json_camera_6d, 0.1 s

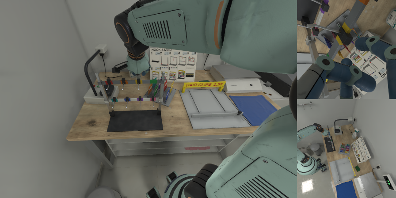R -45 -111 519, -3 30 95, -1 -95 30, 33, tips 0 29 102, 20 11 147, -20 11 147. Base. Camera 626, 0 -71 -71
{"arm": {"position": [-0.045, -0.111, 0.519], "rotation": [-0.999, 0.005, -0.033, -0.015, -0.953, 0.301], "gripper": 0.033, "thumb": [0.000, 0.029, 0.102], "index": [0.020, 0.011, 0.147], "middle": [-0.020, 0.011, 0.147]}, "base": [0.000, 0.000, 0.000]}

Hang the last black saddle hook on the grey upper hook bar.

{"arm": {"position": [-0.015, -0.123, 0.508], "rotation": [-0.998, 0.021, -0.064, -0.042, -0.939, 0.342], "gripper": 0.033, "thumb": [0.000, 0.029, 0.102], "index": [0.020, 0.011, 0.147], "middle": [-0.020, 0.011, 0.147]}, "base": [0.000, 0.000, 0.000]}
